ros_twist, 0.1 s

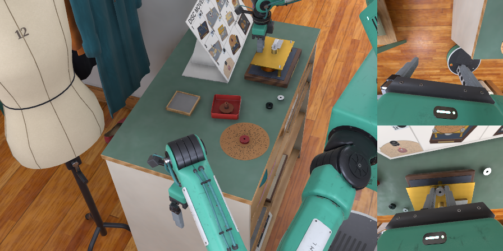R 593 -308 88, -1 0 -100, 29 -96 0, 24. L 348 488 224, 0 0 -100, 0 -100 0, 110. Base. Camera -75 965 1209, 44 -52 -73, -82 -57 -9

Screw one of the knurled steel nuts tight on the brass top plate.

right_twist: {linear: {x: 0.001, y: 0.004, z: 0.000}, angular: {x: 0.00, y: 0.01, z: -1.00}}
right_gripper: {position: 0.000}
left_twist: {linear: {x: 0.000, y: 0.000, z: 0.000}, angular: {x: 0.00, y: 0.00, z: 0.00}}
left_gripper: {position: 0.110}
cmd_vel: {linear: {x: 0.000, y: 0.000}, angular: {z: 0.00}}
